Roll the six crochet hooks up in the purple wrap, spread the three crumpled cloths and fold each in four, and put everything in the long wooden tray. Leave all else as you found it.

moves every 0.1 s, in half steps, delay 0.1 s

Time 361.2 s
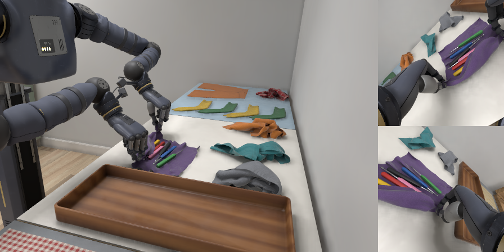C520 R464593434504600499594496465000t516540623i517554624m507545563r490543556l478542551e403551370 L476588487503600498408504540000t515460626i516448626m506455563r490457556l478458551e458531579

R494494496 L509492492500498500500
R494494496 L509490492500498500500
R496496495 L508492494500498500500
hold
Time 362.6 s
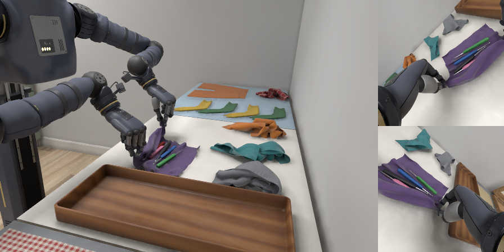C520 R464588431503600499594496465000t516540623i517554624m507545563r490543556l478542551e403549368 L481582484503600499407503537000t515460626i516448626m506455563r490457556l478458551e461530576

R506490493 L510488493
R506490493 L510490493
R508492492 L511492495
R508492492 L511492495500498500500
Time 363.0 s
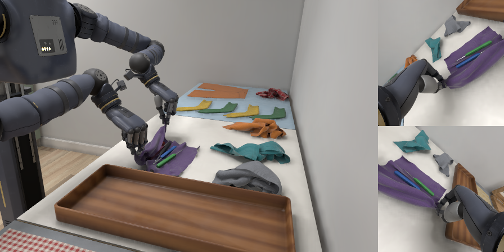C520 R466586430504600499594496465000t516540623i517554624m507545563r490543556l478542551e403547367 L484580483503600499407503537000t515460626i516448626m506455563r490457556l478458551e462529574

R508494492 L512492493
R508494494 L514494492
R510494493 L515494494
R511494495 L513494494
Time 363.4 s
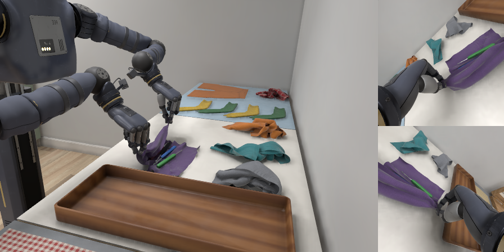C520 R467585428503600499594496465000t516540623i517554624m507545563r490543556l478542551e403546366 L486579482503600499407503536000t515460626i516448626m506455563r490457556l478458551e464529573

R511494495 L513496494500498500500
R511494495 L514496492
R512496493 L514496492
R512498493 L514498492e508492492
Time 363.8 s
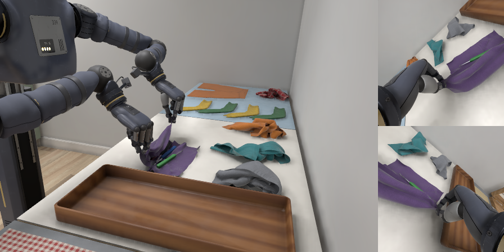C520 R470583427504600499594496465000t516540623i517554624m507545563r490543556l478542551e404545366 L489578480503600499406503535000t515460626i516448626m506455563r490457556l478458551e465528571

hold
L502500499
hold
hold
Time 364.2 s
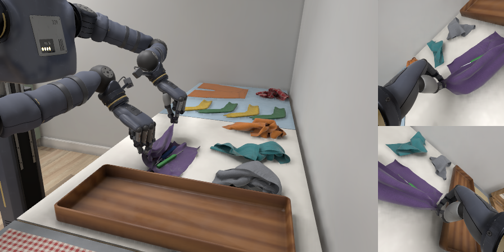C520 R471583426503600499594496465000t516540623i517554624m507545563r490543556l478542551e404545366 L490578479503600499407503535000t515460626i516448626m506455563r490457556l478458551e465528570

R500500500
hold
R502498499 L504496498
R505496498 L507492497
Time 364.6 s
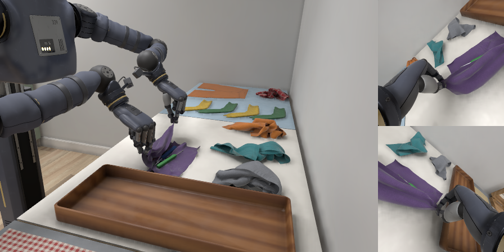C520 R471583426503600499594496465000t516540623i517554624m507545563r490543556l478542551e404545366 L491578479503600499406503535000t515460626i516448626m506455563r490457556l478458551e466527570

R507494497 L509490496
R507496497 L511490495
R507496497 L510490493
R507494497 L508490494
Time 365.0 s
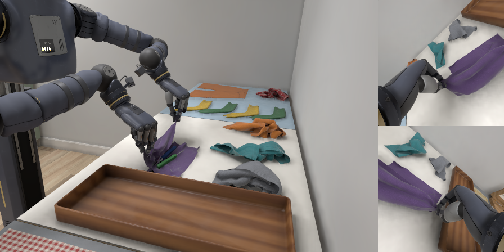C520 R473582426504600499594496465000t516540623i517554624m507545563r490543556l478542551e405545366 L493576478503600499407503535000t515460626i516448626m506455563r490457556l478458551e467527569

R507494497e508490499 L509490496
R505496498 L511488495
R505496498 L510488493
R507494497 L508490494
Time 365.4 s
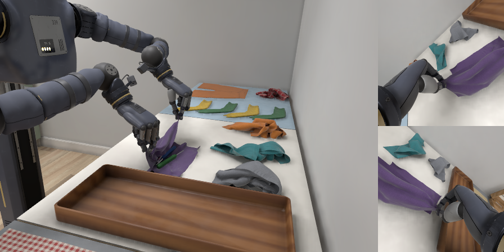C520 R474581425503600499594496465000t516540623i517554624m507545563r490543556l478542551e406543366 L495573477503600499407503535000t515460626i516448626m506455563r490457556l478458551e468526568

R507494497 L508490494
R507496497 L509490496
R507496497 L509490496
R507494497 L509490496
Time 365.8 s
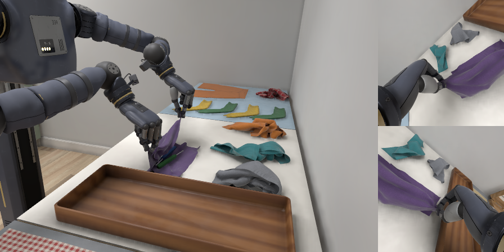C520 R476580424504600499594496465000t516540623i517554624m507545563r490543556l478542551e406543366 L497571476503600499407503535000t515460626i516448626m506455563r490457556l478458551e468525567

R505494496 L511490495
R505496496 L511490495
R507496497 L508490494
R507496497 L508490494
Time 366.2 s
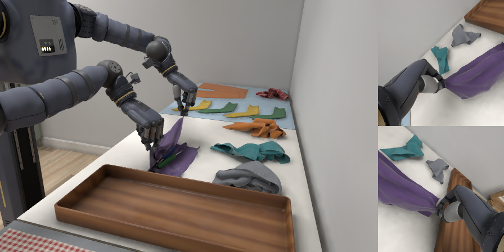C520 R477579424503600499594496465000t516540623i517554624m507545563r490543556l478542551e407542366 L499569475503600499407503535000t515460626i516448626m506455563r490457556l478458551e469524566

R504496498 L507494497
hold
L500498500
hold
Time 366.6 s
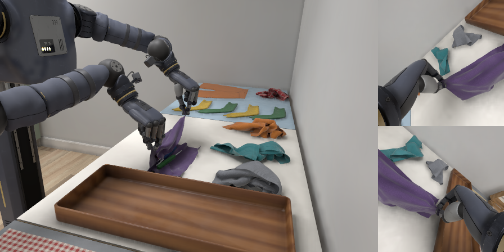C520 R478579423504600499594496465000t516540623i517554624m507545563r490543556l478542551e407542365 L500569475503600499406503535000t515460626i516448626m506455563r490457556l478458551e470524565

R500500500
R498500501 L496500502
R488500503 L485502505
R481502506 L475502509
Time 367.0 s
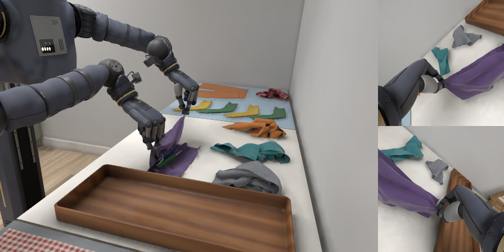C520 R477579424503600499594496465000t516540623i517554624m507545563r490543556l478542551e407542365 L499569475503600499407503535000t515460626i516448626m506455563r490457556l478458551e469524566

R477504508 L471504513
R477504508 L471506513
R477504508 L472508510
R479506507 L472508510e494500511
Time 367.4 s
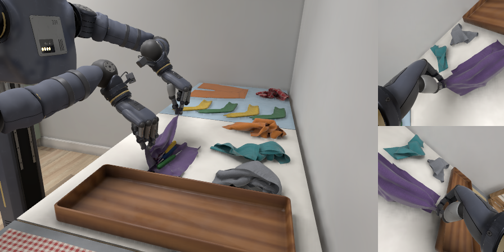C520 R472580425504600499594496465000t516540623i517554624m507545563r490543556l478542551e405543365 L493570477503600499407504535000t515460626i516448626m506455563r490457556l478458551e468525568

R479508507 L472510510e494500511
R479508507 L472510510e493504510
R480508509 L472512510e493506510
R482510508 L474514509
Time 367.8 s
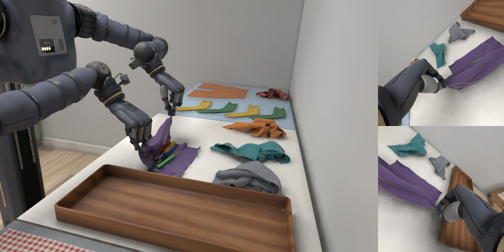C520 R467582427504600499594496465000t516540623i517554624m507545563r490543556l478542551e403545365 L486572480503600499406504535000t515460626i516448626m506455563r490457556l478458551e466525570

R481512506 L474516509
R479514507 L473518512
R482516508 L473522512500502500500
R482518508 L474524511
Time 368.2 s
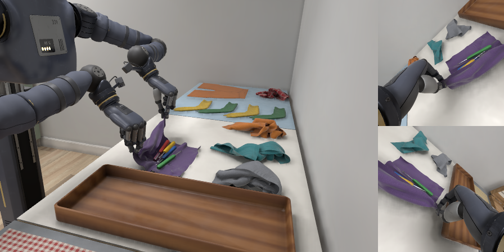C520 R463585429504600499594496465000t516540623i517554624m507545563r490543556l478542551e401547366 L480576482503600499407504536000t515460626i516448626m506455563r490457556l478458551e464528573

R482520508e496504502 L474524509
R485518506e496504502 L477524508
R493510503 L486514504
L496504502
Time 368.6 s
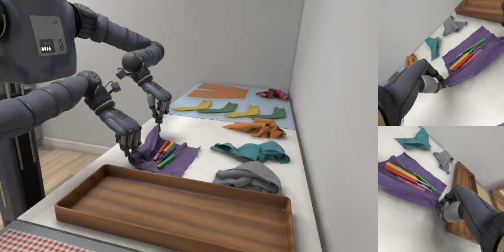C520 R460588430504600499594496465000t516540623i517554624m507545563r490543556l478542551e400548366 L476581484503600499407504536000t515460626i516448626m506455563r490457556l478458551e462530574

R497500499
L500500500
hold
hold
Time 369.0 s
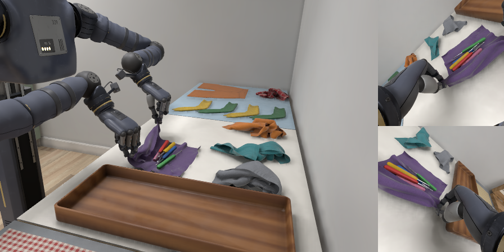C520 R460588430504600499594496465000t516540623i517554624m507545563r490543556l478542551e400548366 L476581484503600499407503536000t515460626i516448626m506455563r490457556l478458551e462530574

hold
R491502504 L487508506500502500500
R484506507 L476516510
R480508509 L473518512
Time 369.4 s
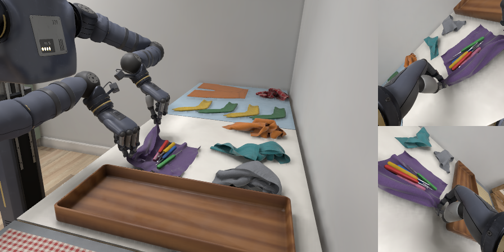C520 R458589431503600499594496465000t516540623i517554624m507545563r490543556l478542551e399549366 L473583485503600499407503537000t515460626i516448626m506455563r490457556l478458551e461531575

R482506508 L474518509500502500500
R484508507 L477520508
R485510505 L484520507
R486508504 L485520506
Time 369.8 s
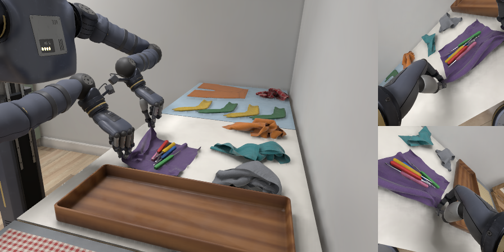C520 R454591432504600499594496466000t516540623i517554624m507545563r490543556l478542551e398551366 L469587487503600499407503538000t515460626i516448626m506455563r490457556l478458551e458534577

R488508503 L486520504e497504503
R491510504 L488520503
R491512504 L491522504
R493512503 L493524503
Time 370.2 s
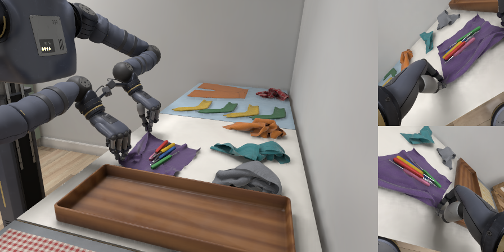C520 R452593433504600499594496465000t516540623i517554624m507545563r490543556l478542551e396552367 L466591488503600499408503538000t515460626i516448626m506455563r490457556l478458551e457535577

R495512502 L495522502
R496508502t500508497i501493497m500500502r500499502l500499501 Lt502485494i503514494m500500502r500501502l500501501
Rt500499500i500501500m500500504r500499504l501499503 Lt501498498i501501499m500500506r500501504l501503503
Rt499492501i499507501m499499509r500497508l501497506 L500500500t500507499i499492500m500503509r501503507l501502505
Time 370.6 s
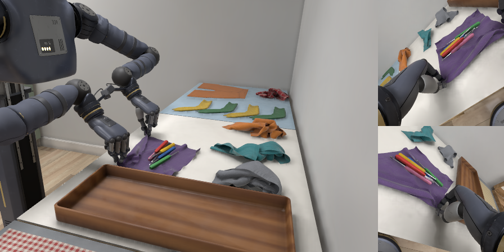C520 R451594433504600499594496465000t516540623i516555624m507545565r490542557l478541552e396553367 L465594488503600499407503538000t516460625i518446626m506455565r490458558l478459552e456537577

Rt499491502i498508502m499499506r500499505l501498507 L500500500t499509499i497492499m500501508r500502508
Ri499507501 Li497491499m500500506l500500503
Rm500500502r500500502 Lt500504500i499496500m500500502r500499503
Rt500499500i500501500m500500502l500500502 Lm500500501r500499501l500500502
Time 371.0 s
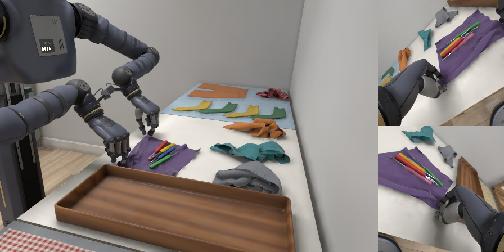C520 R451594433504600499594496465007t515531625i516562625m506544571r490541563l479539559e396553367 L465594488503600499407503538006t515468624i515438625m506456574r490460565l478460557e456537577

Rt500497499i499503500m500500502r500500502l500500501 Lt500503500i500497500r500500501
Rm500500502r500500502 Ll500500502
Rt500498500 Lt500502500
Rr500499501
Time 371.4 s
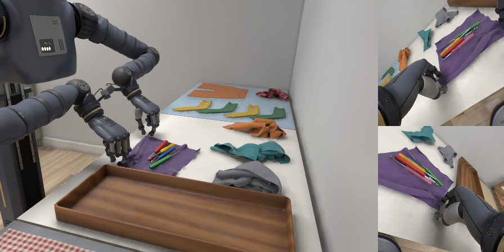C520 R451594433504600499594496465011t515529624i515565625m506544574r490540566l479539560e396553367 L465594488503600499407503538010t515471624i516436625m506457574r490460566l478460559e456537577

Ri500501500
Ll501501501
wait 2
R500484500t501499500 L501486502
R500470500i500501500e514488498 L501474502t500501500
R501466497t500499500 L501470502
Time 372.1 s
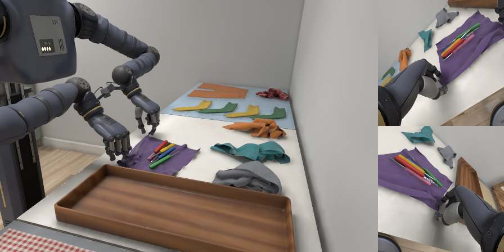C520 R451590433504600499594496465012t515528624i515565625m506544574r490540566l479539560e397551367 L466591488503600499408504538010t515471624i516436625m506457574r490460566l479461560e457536578

R501468497 L501474502
R501470497 L503476501
R504474498t500499500i500501500 L506476499t500501500i499498500
R518478490 L519478494
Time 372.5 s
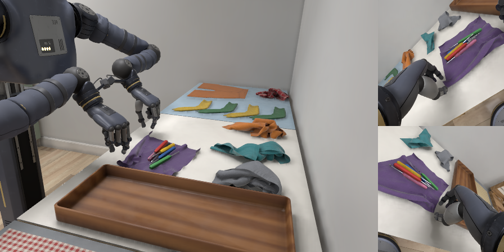C520 R452584432503600499594496466012t515527624i515566625m506544574r490540566l479539560e399550366 L467585488503600499408503538011t515472624i515435625m506457574r490460566l479461560e457533578

R534480483 L537480484t500501500
R557480475 L560482473e523482483
R571482469i499501500 L580484467t500501500i500499500e527480477
R575486467 L584486463e527482473
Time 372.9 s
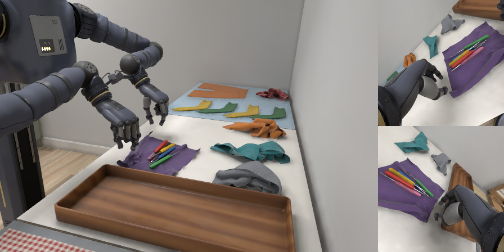C520 R465580427503600499594497465013t515527624i515566625m506544574r490540566l479539560e402545365 L481582482503600499407503538013t514473624i515434625m506457574r490460566l479461560e462530574

R571492469t500499500i500502500 L579492465t500502500i500498500e524488470
R563496475500498500500 L567496468499502498500e518494472
R554500479500496500500 L557502471e517498473
R550506480499494498500t500499500 L553506472500502500500
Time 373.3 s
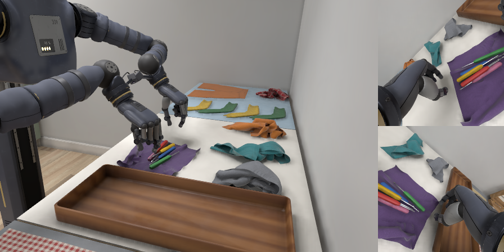C520 R477580422503600499594497467015t515526624i516568625m506544574r490540566l479539560e406542364 L494581476503600499408503539015t514474624i515432625m506457574r490460566l479461560e467528568

R548510481499492498500t500499500i499501500 L551510471500502500500i500499500
R547516482500492500500 L547514468497502499500
R543520483500494500500t500499500e509492500 L545518469497502499500t501501500i500499500
R539522485501494497500t500499500i500501500 L542522471500502500500
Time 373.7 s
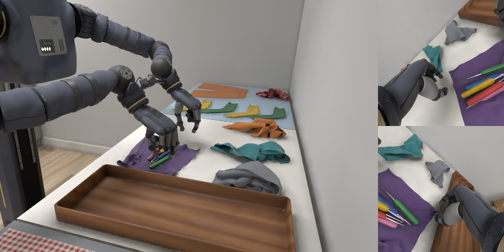C520 R489584417503600499596497473016t515525624i515568625m506544574r490540566l479539560e408540365 L506585469503600498409503540016t515475624i515431625m506457574r490460566l479461560e469529561

R536524487501494497500 L536522473
R522516490500496500500 L521514482499502498500
hold
L498500501
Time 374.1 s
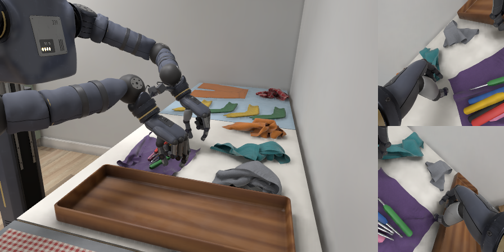C520 R493586416503600499597497475017t515525624i515569625m506544574r490540566l479539560e409540366 L510587465503600498409504542017t515475624i515431625m506457574r490460566l479461560e471531556

R498500501
hold
hold
hold
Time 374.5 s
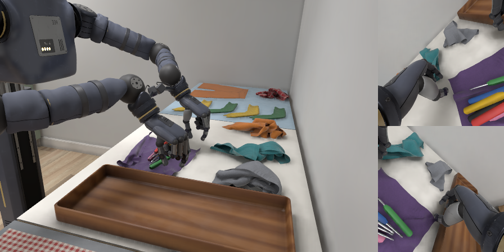C520 R493587416503600499597497475017t515525624i515569625m506544574r490540566l479539560e409541366 L510587466503600498409504541017t515475624i515431625m506457574r490460566l479461560e470531556

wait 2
R488512497 L502512490t500497500i500502500
R477522493500502500500t501501500 L502522479500502500500t500493499i500506499m500500498r500499498l500499498
R474526492500504500500t501505499i501496499l500500499 L501524478500504500500t500498500i500501500m500500501r500500499l500499500
R478524494500504500500t500501500i500498500l501500500 L500520480500504500500t500493499i500506499m500500499r500500498l500500498
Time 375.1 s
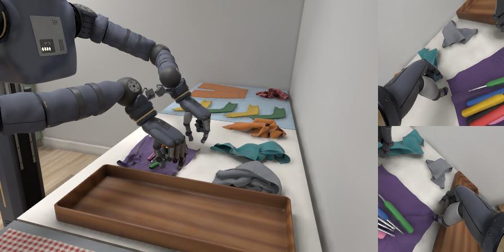C520 R490589415503600499596497474016t515525624i515569625m506544574r490540566l479539560e405542364 L510591463503600498410504542011t515472624i515434625m506457573r490460565l479461559e471533553

R485520496t500504499i500497499 L501520488t500503501i500498501m500500501r500500501l500500501
R491518500500502500500t501509498i501492498m500500497r500501498l500501498 L499518494500502500500e502500490
R496518500t500499500i499500500m500500501r500500501l500500501 L500514496m500500501e502498495
R498516501t500502500i500499500m500499500r499500500l499500500 L501510497t500502500
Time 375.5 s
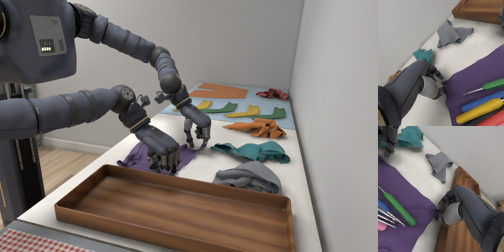C520 R487594414503600499596497472006t516532623i516563624m506544572r490540565l479539558e403544364 L510595460503600498410503544013t515473625i515433625m506457574r490460566l478461559e471534551

R498514501t499494502i499505502m500500502r500500501l500500501 L500510500
R500512500 L499508503
R500506500 L499506503
Rt500497500
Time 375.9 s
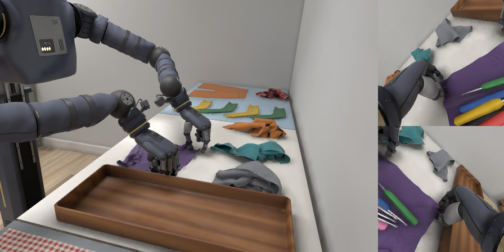C520 R487596414504600499596496472012t515529624i515567626m506544574r490540566l478539559e403545365 L510596460503600498410504544014t515473624i515433626m506457574r490460566l478461560e470535551

Rt500496500
Rt500502500i500497499 Lt500498499i500503499
Rt501507499i501492498m500500498r500500499l500500499 Lt501492498i501508498m500500499r500500498l501500499
Rt500501500i500497499m500499500r499500500l501500500 Lt501486496i502514496m500500497r500500497l501500497
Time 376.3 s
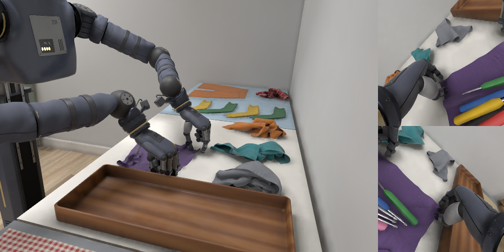C520 R486596414503600499596496472011t515529624i515566625m506544574r490540566l479539559e403545365 L510596460503600498410504544012t515472624i516434625m506457574r490460566l478461560e470535551

Rt501506498i501492498m500500498r500500498l500500499 Lt501484496i502515496
Rt500496501i499503501m500500501r500500501l500500501 Lm500500497r500500497
Rt500499501i500501501 Lt500495499i500504499m500500497r500500497l500500498
Rt500503500i500498500m500500499r500500499l501500499 Lt500499500i500502500m500500497l501500498
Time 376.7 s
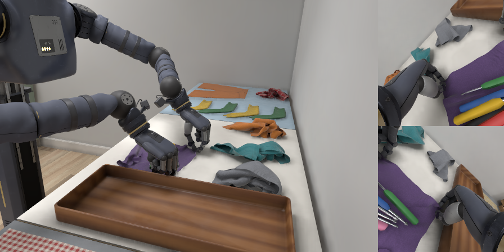C520 R487597414503600499596496472004t516533623i516562624m506543573r490540565l478539559e403545365 L510597460503600498410503544000t516460621i517446623m507457571r490460563l479460557e470535551

Rt500507499i501492498m500500497r500500497l501500497 Lt500501501i500500501m500500497r500500497l500499498
Rt501512497i502488496 Li500499501m500500497r500500497l500499498
Rt501511497i501490497m500500497r500500497l501500497 Lt500502501m500500497l500500498
Rt501510497i501491497m500500497r500500497 Lt500497500i500502499r500499498l500499498
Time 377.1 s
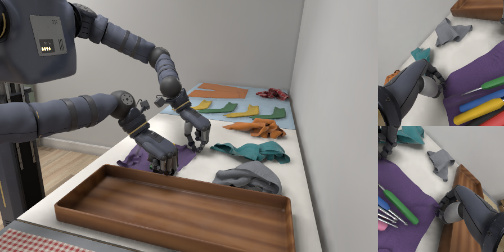C520 R487597414503600499596496472000t516540622i517555623m506543570r490540563l479539557e403545365 L510597460503600498410504544000t516462622i517445624m507457566r490460559l479460554e470535551

Rt501509497m500500497l500500498 Lt500498500i500502500m500499498l500499498
Rt501510496i502491497m500500497r500500497l500500498 Lt500493498i501506498
Ri502490497m500500497l500500498 Lt501490496i502510496m500499498r500499499
Rt501510496m500500497r500501497l500501498 Lt501489496i502511496
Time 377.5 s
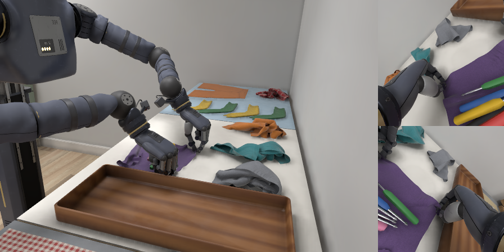C520 R486597414503600499596496472000t516540622i517555623m507544567r490540560l479540554e403545365 L510597460503600498410504544000t516461623i517446624m507456565r490459558l478459552e470535551

Rt501511496m500500497l500501498
Ri501490496r500501498 Lr499499499l500500499
Rt501512496i501489496m500501498r500501498l500501498 Lt500488496
Li501511496
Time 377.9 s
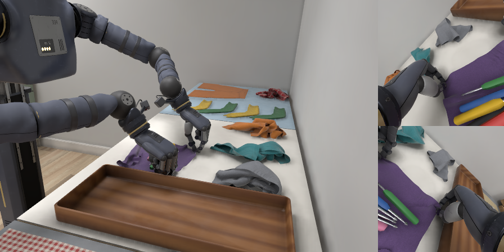C520 R486597414503600499596497472000t516540622i517554624m507544564r490541558l479541552e403545365 L510597460503600498410504544000t516461623i517447624m507455563r490458557l478459551e470535551

Rm500501499r499501499l500501499 Lm500500499r500499499
Rr499501499 Lt501487495i502512495
Rt501513495r499502499
Ri502488495 Li502512495
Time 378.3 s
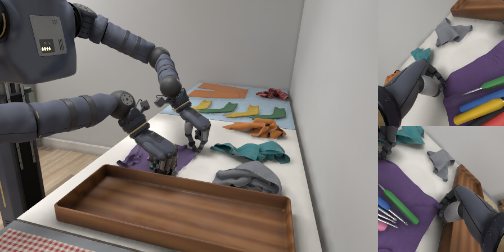C520 R486597414503600499596497472000t515540623i516554624m507545563r490543556l478542551e403545365 L510597460503600498410504544000t516461623i517447624m507455563r490457556l478459551e470535551

Rr500501500
R497496499 L498492501
R496488500 L496484502
R496480502t501511496i502490496 L495478502
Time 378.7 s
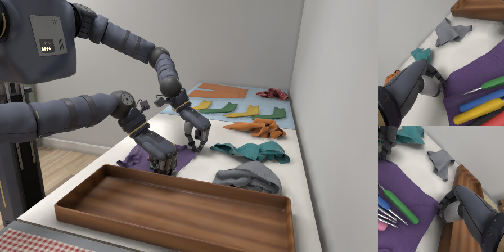C520 R486596414503600499596497472000t515540623i516554624m507545563r490543556l478542551e402545364 L510596461503600498410503544000t516461623i517447624m507455562r490457556l478459551e471534551

R495478504t501506498i501495498 L493478503
R493480505t500503499i500497499 L493478505
R492482506 L492480506
R492484506 L490480507
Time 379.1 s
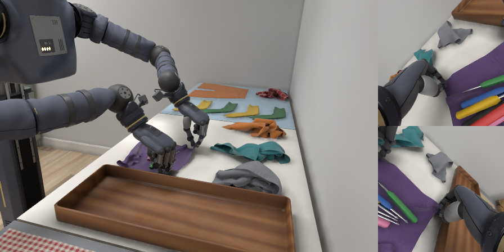C520 R484591415503600499596497472000t515540623i516555624m507545563r490543556l478542551e403544364 L508591462503600498410504544000t516461623i517447624m507455562r490457556l478459551e471533553

R491484504m500500501l500500501 L488482507
R489482505 L486482508
R488482507e502490495 L484480509
R484482509r500499500 L482478510
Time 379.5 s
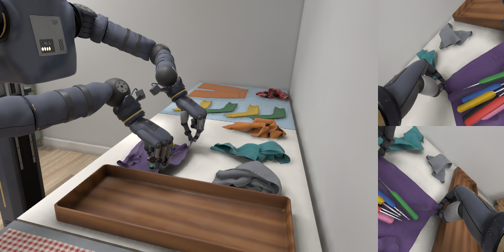C520 R483588416503600499596496472000t515540623i516555624m507545563r490543556l478542551e403542363 L505587463503600498410504544000t516461623i517447624m507455562r490457556l478459551e471531556

R482482510 L481478511
R481484513 L479478511
R481486513l501500500 L477480512
R480488513 L477486512
